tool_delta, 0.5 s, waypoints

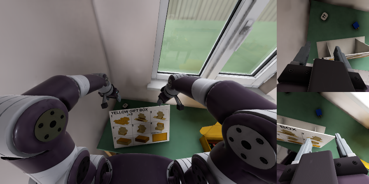R 161 439 382, 0 93 36, 84 -20 51, 68. L -161 451 407, 5 93 36, 99 1 -17, 68. Base. Camera 1519, 0 69 72, 100 0 0

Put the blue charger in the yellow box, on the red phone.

R596506581510491453500 L581493592498492523500 B500500500
